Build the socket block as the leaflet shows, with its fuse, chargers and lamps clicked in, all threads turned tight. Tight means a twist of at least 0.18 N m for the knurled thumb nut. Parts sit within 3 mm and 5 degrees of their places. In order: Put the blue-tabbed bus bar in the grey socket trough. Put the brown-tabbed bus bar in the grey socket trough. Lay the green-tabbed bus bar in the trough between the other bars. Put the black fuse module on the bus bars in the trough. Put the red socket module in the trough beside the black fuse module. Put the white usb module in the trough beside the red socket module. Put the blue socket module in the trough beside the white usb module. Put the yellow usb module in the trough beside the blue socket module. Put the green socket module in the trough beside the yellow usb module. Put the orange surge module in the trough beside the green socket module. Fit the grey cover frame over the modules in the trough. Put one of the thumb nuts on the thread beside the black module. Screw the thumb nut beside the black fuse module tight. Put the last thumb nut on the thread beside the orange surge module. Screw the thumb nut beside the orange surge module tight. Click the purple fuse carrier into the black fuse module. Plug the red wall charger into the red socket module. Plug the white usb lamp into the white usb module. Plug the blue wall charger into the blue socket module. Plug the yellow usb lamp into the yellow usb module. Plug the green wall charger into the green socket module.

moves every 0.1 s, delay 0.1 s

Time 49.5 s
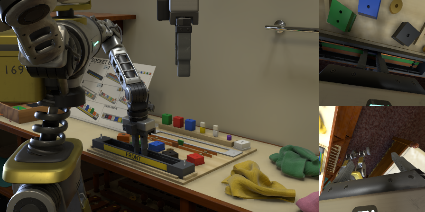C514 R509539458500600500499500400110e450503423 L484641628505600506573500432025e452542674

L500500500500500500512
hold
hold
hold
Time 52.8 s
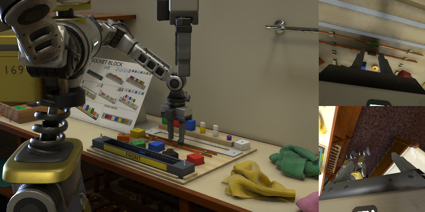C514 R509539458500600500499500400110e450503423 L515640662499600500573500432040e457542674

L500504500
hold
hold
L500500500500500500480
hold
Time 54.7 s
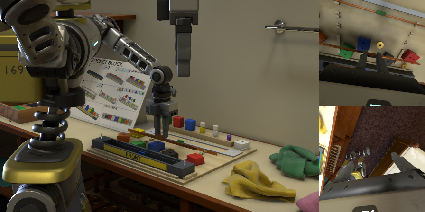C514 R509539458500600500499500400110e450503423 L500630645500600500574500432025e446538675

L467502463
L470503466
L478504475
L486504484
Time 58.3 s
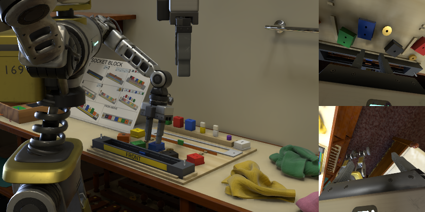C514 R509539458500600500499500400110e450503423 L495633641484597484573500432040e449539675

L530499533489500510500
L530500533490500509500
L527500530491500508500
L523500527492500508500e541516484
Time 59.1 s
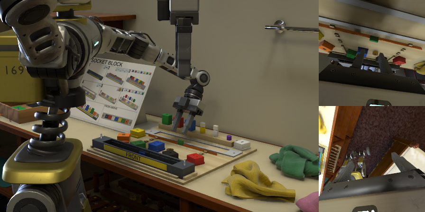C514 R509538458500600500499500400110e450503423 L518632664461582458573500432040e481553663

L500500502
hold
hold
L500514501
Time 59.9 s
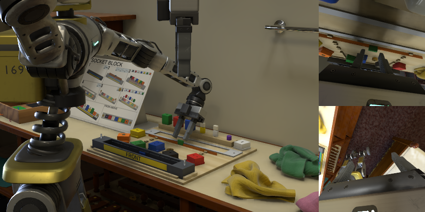C514 R509539458500600500499500400110e450503423 L518639665460582458573500432040e485559659

L500501500
L500500500500500500480
hold
hold
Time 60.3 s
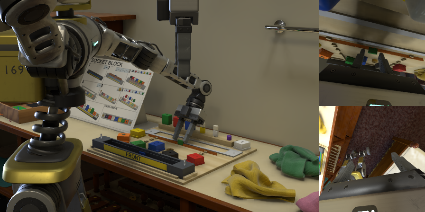C514 R509539458500600500499500400110e450503423 L518640666461582458573500432026e485560658

hold
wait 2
L500495500
L499490499
L496487495
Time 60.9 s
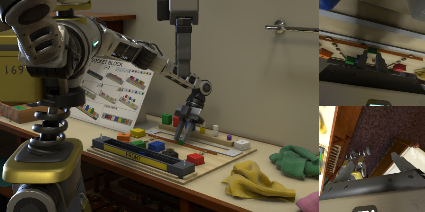C514 R509539458500600500499500400110e450503423 L518640666460582458573500432025e485559659

L490485489
L481486479
L474487470
L468488464
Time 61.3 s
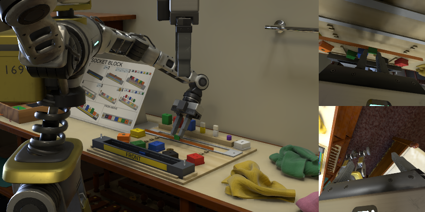C514 R509539458500600500499500400110e450503423 L512633659461582459573501432025e472550668

L465490461
L463493459
L463496459
L463498460
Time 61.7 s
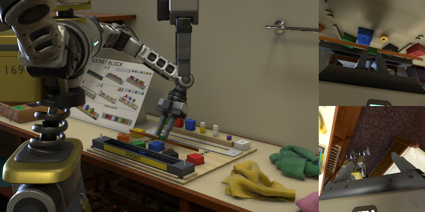C514 R509539458500600500499500400110e450503423 L499630644461582459573500432025e460545673

L464500461
L472501469
L482503480
L491503490
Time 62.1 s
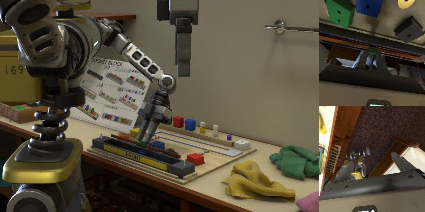C514 R509539458500600500499500400110e450503423 L484630629461582459573500432025e452542674

hold
hold
L500511499
L500520498
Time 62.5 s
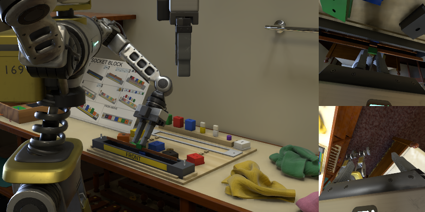C514 R509539458500600500499500400110e450503423 L482630626461582458573500432025e452542674

L500518499
L500510500
L500507500
L500506500
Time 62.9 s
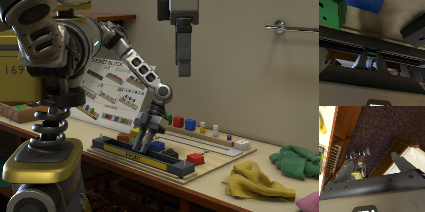C514 R509539458500600500499500400110e450503423 L482637626460582458573500432025e455545674

hold
hold
hold
hold
L499500500499500500512
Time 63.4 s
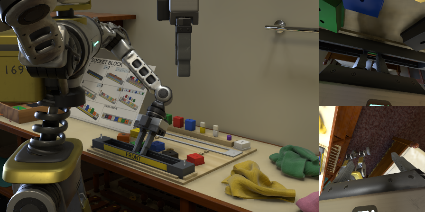C514 R509539458500600500499500400110e450503423 L482639626461582458573500432025e456545673

hold
hold
hold
L501500500
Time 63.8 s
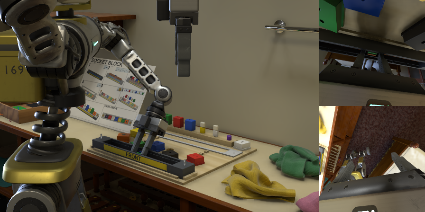C514 R509539458500600500499500400110e450503423 L481639626461582458573500432037e456545673

hold
hold
hold
hold
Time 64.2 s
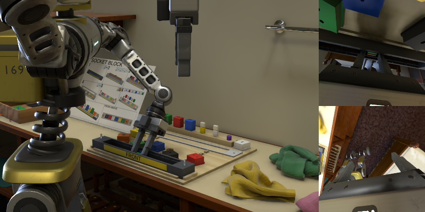C514 R509539458500600500499500400110e450503423 L482639626461582458573500432037e456545673

hold
hold
L500500500500500500513
L500495500
L500489500501500500500
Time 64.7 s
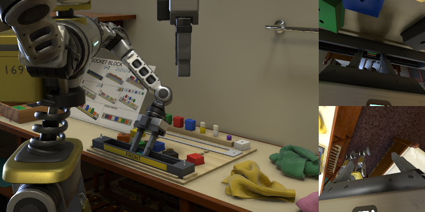C514 R509539458500600500499500400110e450503423 L482638626461582458573500432050e456545674

L501486501502503499500
L503486502502509497500
L507488503504517495500
L510491504506524493500
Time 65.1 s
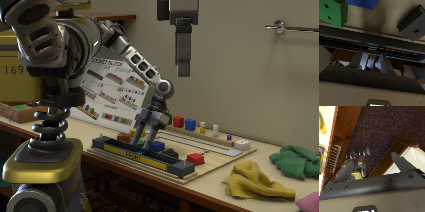C514 R509539458500600500499500400110e450503423 L483633626460584464566499425050e454543674

L513494504506528491500e515501498
L514497504505529490500
L514498504504530489500
L514500504503530489500
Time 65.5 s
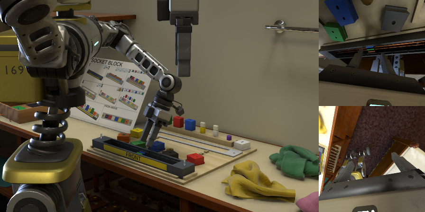C514 R509539458500600500499500400110e450503423 L488631628462592488530500405050e459544673

L515501504502529488500
L516502503500529488500
L515503501499530489500
L515503501498530489500
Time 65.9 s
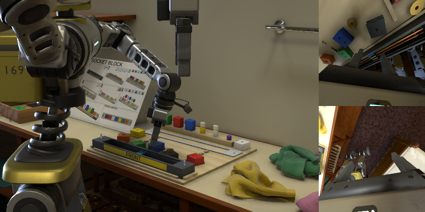C514 R509539458500600500499500400110e450503423 L495631629477597503485500401050e461544673

L516503501496529489500
L516503500495529489500
L515504499494529490500
L515504499493529491500
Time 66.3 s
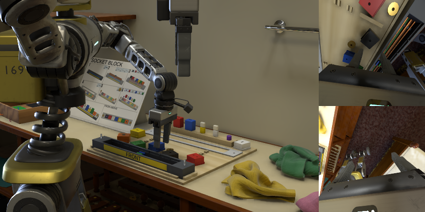C514 R509539458500600500499500400110e450503423 L502633629495600503443500418050e460544673

L514503499492529492500
L513502498492527493500
L510502499493520495500
L506502499496512497500
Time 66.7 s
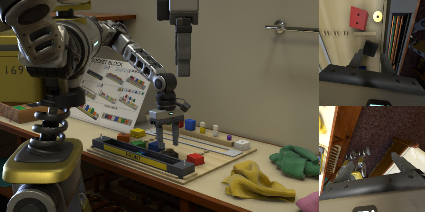C514 R509539458500600500499500400110e450503423 L508634629505599491415500447050e457543674

L502501499498506498500
hold
hold
hold
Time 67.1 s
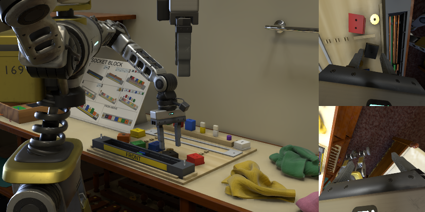C514 R509539458500600500499500400110e450503423 L509634628507599487411500454050e456543674

L500513501
L500524501
L500521500
L500511500
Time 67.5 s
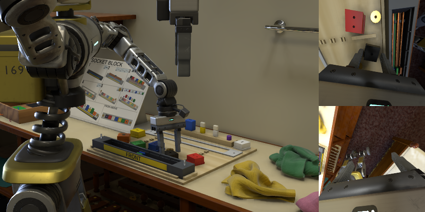C514 R509539458500600500499500400110e450503423 L509641629507599487411500454050e459545673

hold
hold
L500500500500500500483
hold
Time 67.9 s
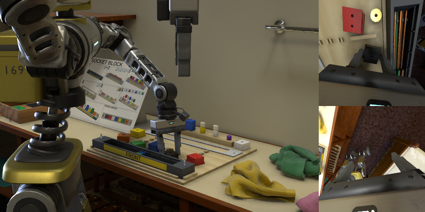C514 R509539458500600500499500400110e450503423 L509642628507599487411500454050e460546673

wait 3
L500500500500500500495
hold
hold
L500489500
L499477500
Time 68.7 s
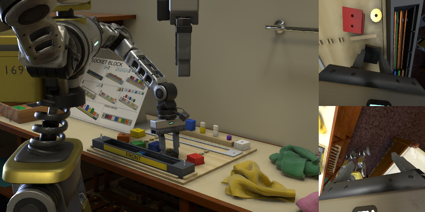C514 R509539458500600500499500400110e450503423 L509642628506599487411500454038e460546673

L494470502500499500500
L487469505500497500500
L475474511500495501500
L465480515500494501500
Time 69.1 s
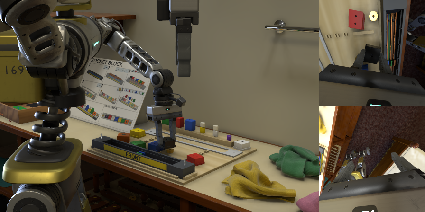C514 R509539458500600500499500400110e450503423 L505629630507599488413500451038e452541674

L458487517500493500500e450479498
L456491518500492500500e448479493
L457495518500491500500e451479489
L456498519500492500500e456479484
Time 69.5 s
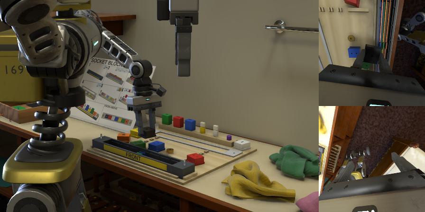C514 R509539458500600500499500400110e450503423 L484624639509599489420500440038e426529672

L456501519500492500500
L456502518500492500500
L458503518500492501500e470479481
L461503517500493501500e476482482
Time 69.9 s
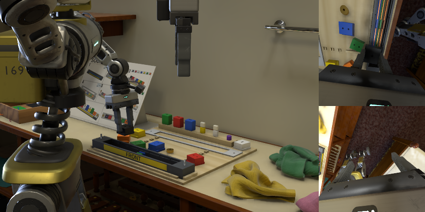C514 R509538458500600500499500400110e450503423 L467624646510599490427501432038e413521666

L471503513500495500500e484487486
L482503508500496500500
L492502504
L497501501
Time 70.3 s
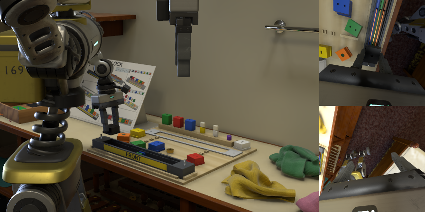C514 R509539458500600500499500400110e450503423 L457625651510599491432500427038e405515660

hold
hold
L501506500
L501512500
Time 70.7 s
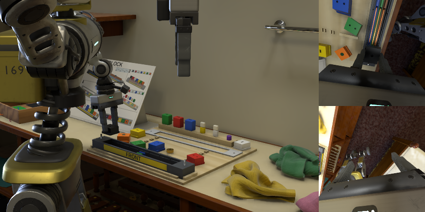C514 R509539458500600500499500400110e450503423 L456626651510599491432500427038e405515660

L501517500499501500500
L500518500
L500516500500500500500
L500512500e502511504
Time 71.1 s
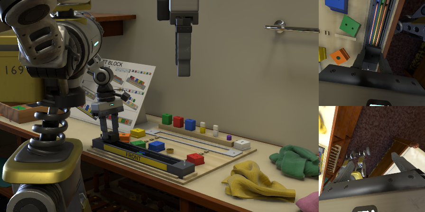C514 R509539458500600500499500400110e450503423 L456633651510599490431500427038e409519664

L500506500
L500502500
hold
hold
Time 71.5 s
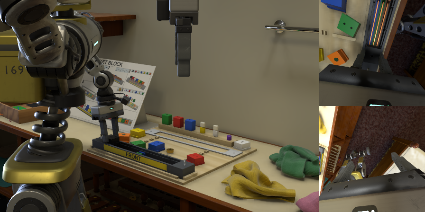C514 R509539458500600500499500400110e450503423 L456636651510599490432500427038e410522665

L500500500500500500512
hold
hold
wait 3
L500496500
